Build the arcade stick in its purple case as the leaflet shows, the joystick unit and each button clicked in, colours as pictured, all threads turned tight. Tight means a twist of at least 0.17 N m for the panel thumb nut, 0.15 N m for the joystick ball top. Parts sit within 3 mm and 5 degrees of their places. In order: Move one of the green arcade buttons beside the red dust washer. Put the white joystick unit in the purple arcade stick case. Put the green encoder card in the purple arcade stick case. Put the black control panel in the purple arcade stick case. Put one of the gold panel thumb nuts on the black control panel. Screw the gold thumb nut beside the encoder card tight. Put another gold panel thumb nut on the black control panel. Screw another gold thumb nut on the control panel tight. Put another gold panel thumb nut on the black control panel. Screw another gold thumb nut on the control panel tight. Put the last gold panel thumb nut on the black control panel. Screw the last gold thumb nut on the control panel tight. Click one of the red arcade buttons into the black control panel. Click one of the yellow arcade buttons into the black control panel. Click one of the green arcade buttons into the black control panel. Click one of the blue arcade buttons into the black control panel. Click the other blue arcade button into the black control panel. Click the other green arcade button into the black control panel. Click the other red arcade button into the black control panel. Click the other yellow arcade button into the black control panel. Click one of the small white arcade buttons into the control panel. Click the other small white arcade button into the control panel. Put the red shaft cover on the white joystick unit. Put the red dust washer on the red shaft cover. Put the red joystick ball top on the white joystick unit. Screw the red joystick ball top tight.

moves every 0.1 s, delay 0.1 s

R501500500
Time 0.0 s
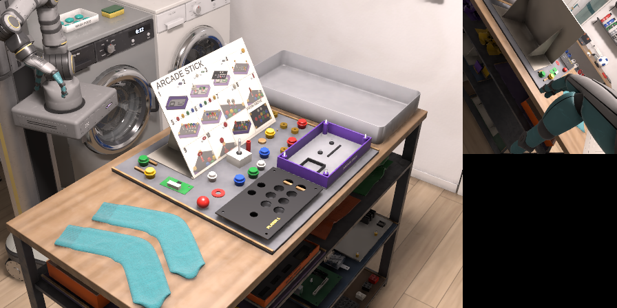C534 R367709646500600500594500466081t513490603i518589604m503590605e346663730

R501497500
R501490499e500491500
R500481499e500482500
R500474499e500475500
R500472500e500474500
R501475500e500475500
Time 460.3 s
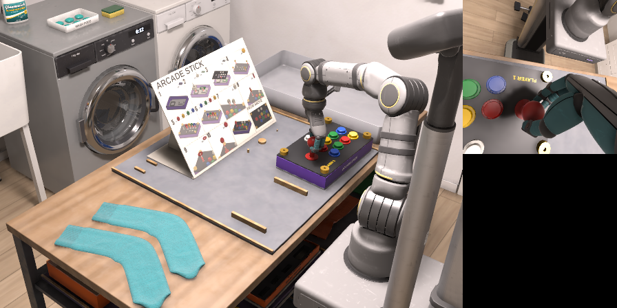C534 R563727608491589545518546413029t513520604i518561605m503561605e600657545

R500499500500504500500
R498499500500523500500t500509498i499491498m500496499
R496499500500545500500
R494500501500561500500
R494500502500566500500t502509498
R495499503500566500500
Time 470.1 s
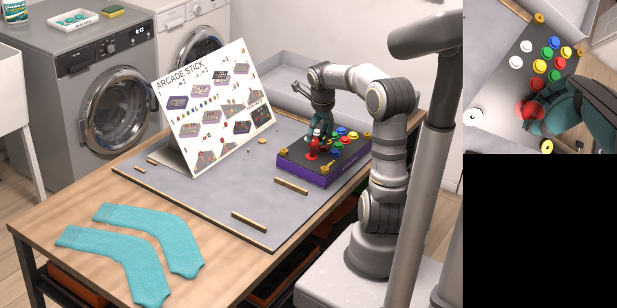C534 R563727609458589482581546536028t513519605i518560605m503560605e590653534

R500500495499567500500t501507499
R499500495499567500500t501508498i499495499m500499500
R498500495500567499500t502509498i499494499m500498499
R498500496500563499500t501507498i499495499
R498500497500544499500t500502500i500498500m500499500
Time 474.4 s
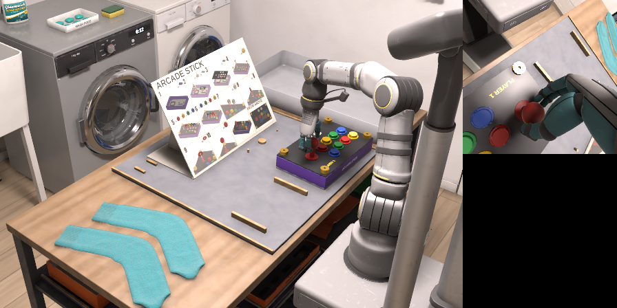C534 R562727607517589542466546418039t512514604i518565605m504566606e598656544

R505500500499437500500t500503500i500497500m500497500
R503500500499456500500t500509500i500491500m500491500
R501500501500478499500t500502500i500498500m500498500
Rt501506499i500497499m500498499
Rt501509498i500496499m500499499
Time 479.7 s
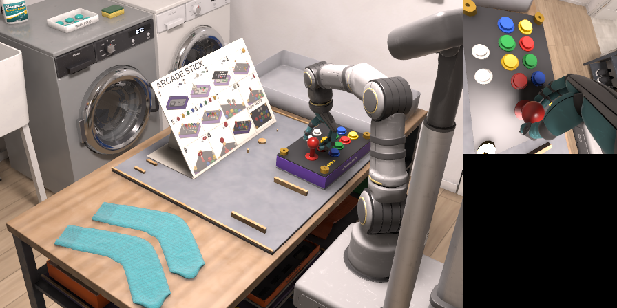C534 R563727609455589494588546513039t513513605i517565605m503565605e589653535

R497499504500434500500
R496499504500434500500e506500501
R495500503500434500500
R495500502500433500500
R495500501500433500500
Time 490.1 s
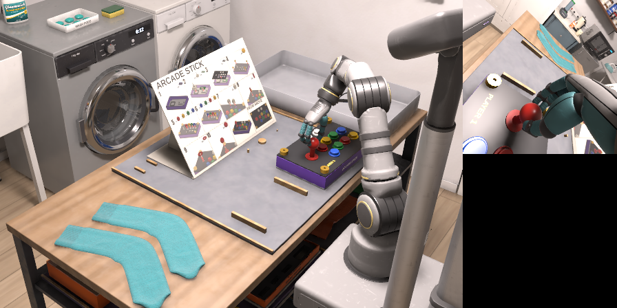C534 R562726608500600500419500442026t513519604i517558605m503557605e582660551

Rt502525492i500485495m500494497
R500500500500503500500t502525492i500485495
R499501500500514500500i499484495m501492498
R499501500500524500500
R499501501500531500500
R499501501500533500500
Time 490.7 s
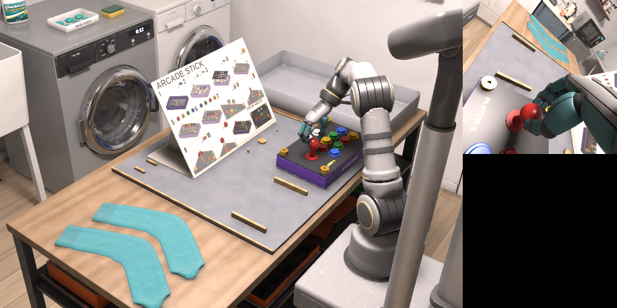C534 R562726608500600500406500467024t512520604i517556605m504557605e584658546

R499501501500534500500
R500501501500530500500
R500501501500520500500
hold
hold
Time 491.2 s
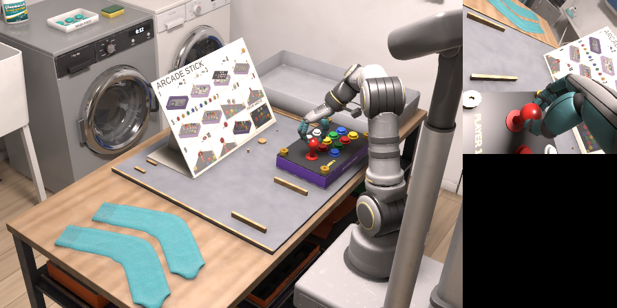C534 R562726608500600500400500499024t512520604i517556605m504557605e587654538

hold
R500501501500511500500
R500501501500523500500
R500501501500531500500
R500501501500533500500
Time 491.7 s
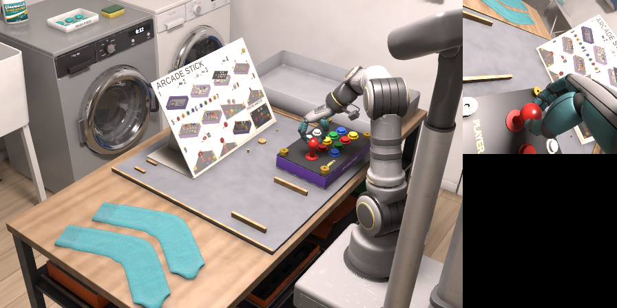C534 R562726608500600500402500520024t512520604i517556605m504557605e589652533

R500501502500533500500
R500501501500533500500
R500501501500532500500
R500501501500530500500
R500501501500529500500
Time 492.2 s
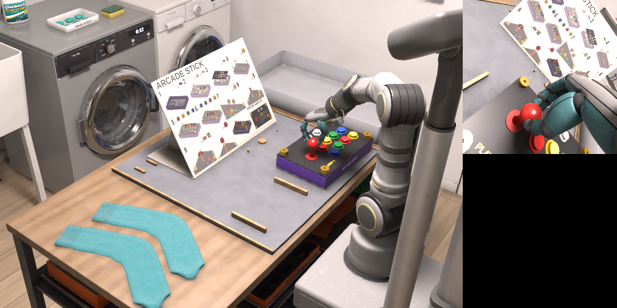C534 R562726608500600500423500564024t512521604i517556605m504557605e594650522

R500501501500528500500t504520494i500488497
R500501501500528499500t504522493i500486496m500492497
R500501501500528500500t505523492
R500501501500528500500
R500501501500529500500
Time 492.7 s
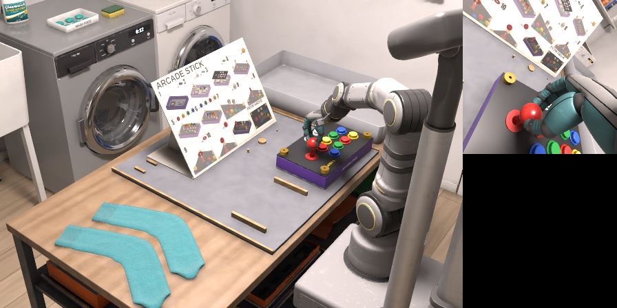C534 R562726608500600500457499590023t512521604i518556605m504557605e595650516

R500501501500529500500
R500501501499529500500
R500501501499529500500
R501501501499529500500
R501501501500529500500
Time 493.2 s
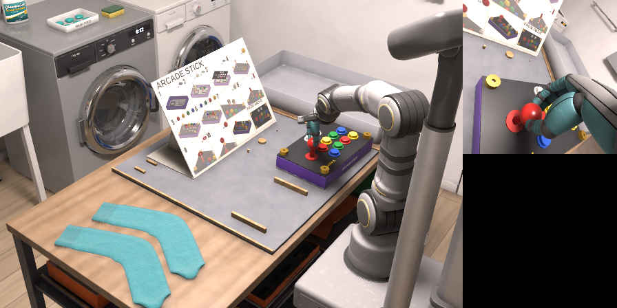C534 R562726608500600500499500600023t510521604i519556605m504558605e592650514

R501501501500529500500
R501501501500530500500t508523492m500491496
R501501501499530500500
R502501501499530500500t510523492
R502501501499530500500
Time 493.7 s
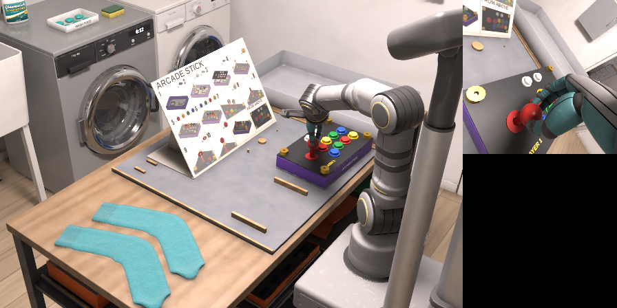C534 R562726609500600500541500591022t508522604i519555605m504558605e589650520

R501501500500530500500t512523493
R501501500500530500500
R502501500499529500500
R502501500499529500500t513523492
R501501500499530500500
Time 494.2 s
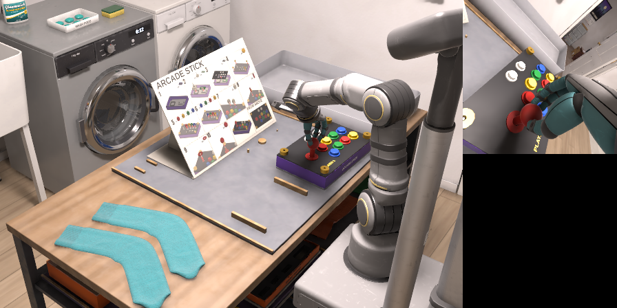C534 R562726609500600501578500562021t507522604i520555605m504557605e587651529

R501502500499530500500t515523492i497487495m500491497
R500502500499530500500
R500502500499530500500
R499502501499530500500t517524491
R499503501499529500500t514518495i498491497m500496499
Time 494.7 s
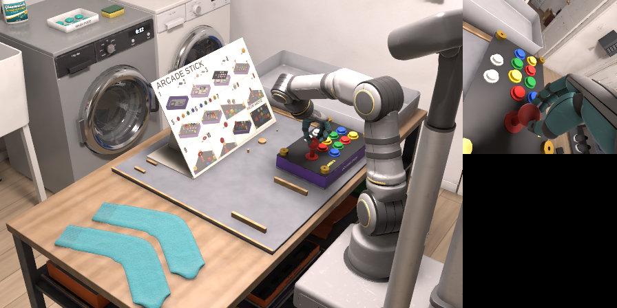C534 R563726608500600501596499527020t506522603i519554604m503555604e583655539

R499503501499520501500t506506499i499497499m500499499
R499503501500511501500t501499500i500501500m500501500
Rt502498500m500502500
R499502501t503497500i500502500m500503500
Rt503497500i500502500m500503500
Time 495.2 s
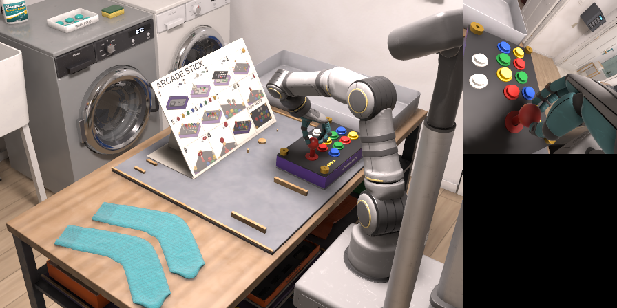C534 R563726609500600501600499510025t505519603i519557605m503557604e582656543

Rt503494501i500506501m500507501
Rt505492501i500510501m500508501
Rt506494501i499509500
Ri499504500
Rt503500501
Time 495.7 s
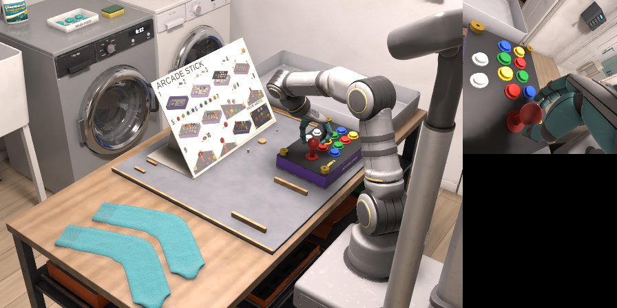C534 R563726608500600501600500510041t511512604i518566605m503565605e582657543

hold
Rt501501500
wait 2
Rt500505500i500495500m500496501
hold
Ri500495500m500496500
Rt500504500i500495500m500495500
Rt500501500i500495500m500494500
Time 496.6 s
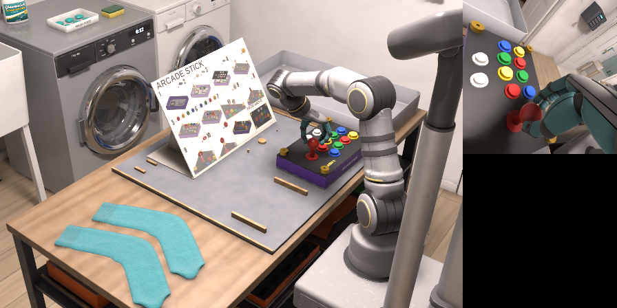C534 R562726608500600500600500510030t513517605i518560605m503561605e582657543

Rt500499500i500495500
Ri499500500m500495500
Rt501511498i499494499m500497499
Rt503530490i499482494m501492496
Rt505544479i499471487m501485493
R500502500t506545475i499469484m501483492
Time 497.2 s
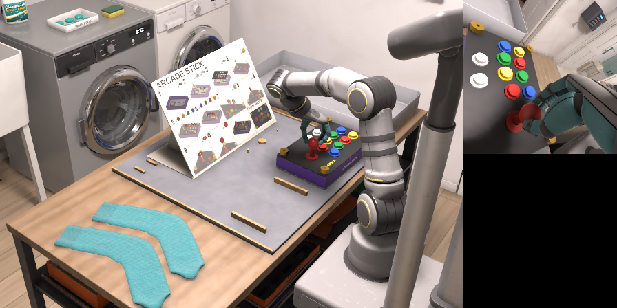C534 R562726608500600501600500510023t513521604i518556605m503556605e582656543

R500506500i499468484m501482492
R500511500t505544475m501481491
R500514501
R500516501t505545473m500482492
hold
hold
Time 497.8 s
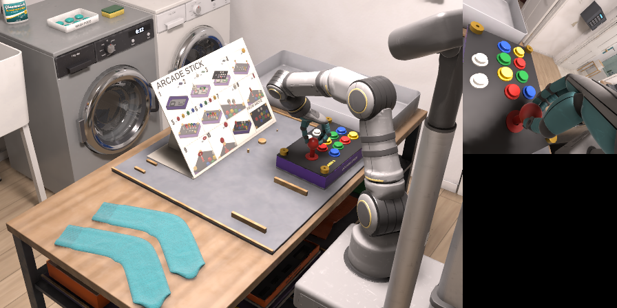C534 R562726609500600502600500510022t513521604i517556605m503556605e582656543

hold
R500506500
R500497500
R500496500
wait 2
Rt504535484i499476490m501486494
Rt501513497i500491498m500495499
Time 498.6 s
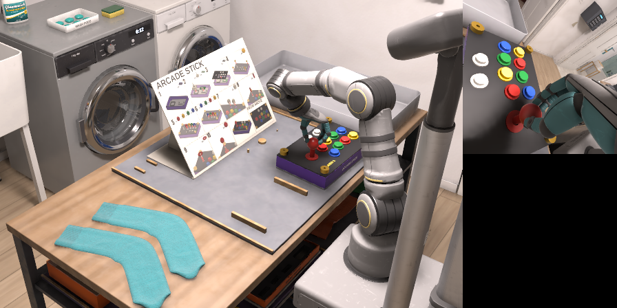C534 R562726609500600500600500510021t513522604i519555605m503556606e582657543

Rt500499500i499501500m500501500
Ri496503500m500502500
R500499500t500498500i499503500m500503500
Rt500498500i499503500m500503500
Rt500494500i499506500m500505500
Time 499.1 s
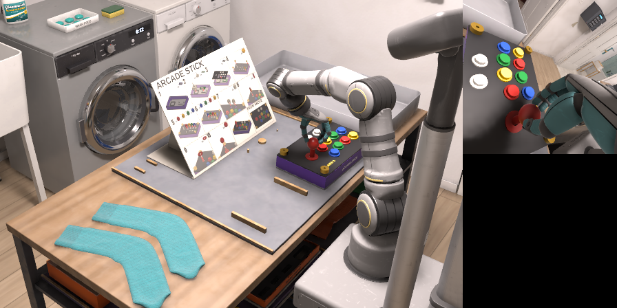C534 R562725609500600501600500510026t514519604i518558605m503558606e582656543

Rt499490500i499511500m500510500
Rt499492500i500508500m500508499
hold
Rt500499500
hold
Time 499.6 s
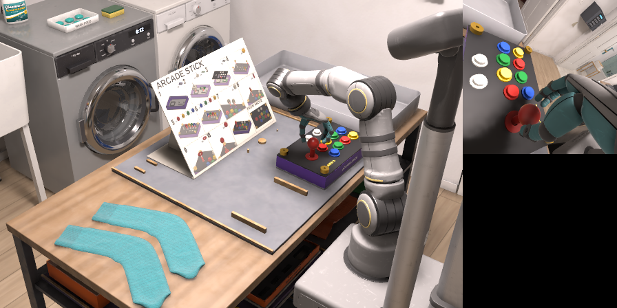C534 R562725608500600500600500510045t513511604i518567605m503568605e582656543

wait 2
R500501501500483500500t500503500i500498500m501499500
R500501501500467500500t500511499i500493499m501497500
R500501500500454500500t500503500i500498500m500499500
R500501500500451500500t501511498i500493499m500496499
R499502500500450500500t500496500i500503500m500499500
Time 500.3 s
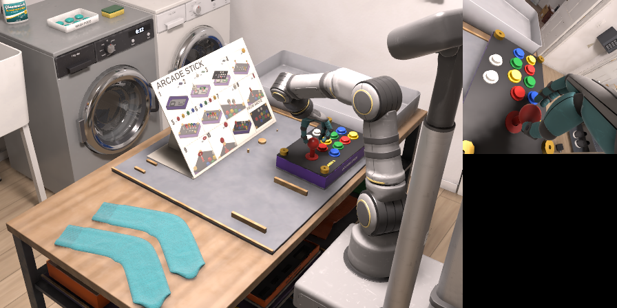C534 R562726609500600500585500553035t513517604i518563605m503566605e585652533

R499502500500453500500t500500501i500498500m500498500
R500501500500468500500t499497501i500497501m500496501
R500500501500484500500i500496500
Ri500495500m500495500
Ri500494500m500495500
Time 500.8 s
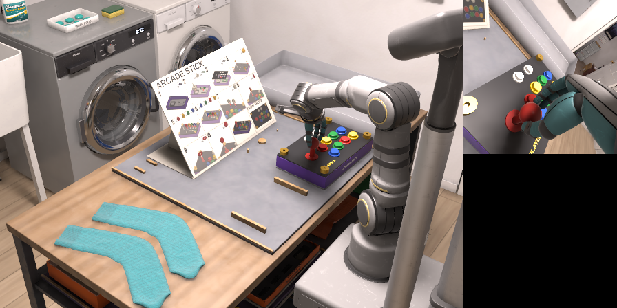C534 R562726609500600500554500584032t513516605i518560605m503561605e589650523

R500500500i500495500m500495500
Ri500501500m500495500
Rm500494500
Rt500507499i500494499m500498499
Rt501515497i499488497m500496498
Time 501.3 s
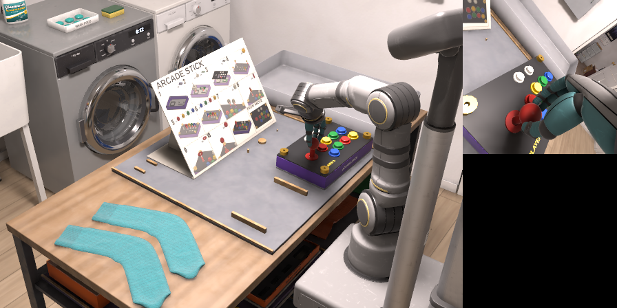C534 R562726609500600500554500584028t513517605i518558605m503556606e589650522

Rt502523494i499483495m500493497
Rt502523493i499483494m500492497
R500500500500502500500t502523493i499481494m501491497
R500501500500509500500
R500501500500517500500
R500501500499522500500m500491496
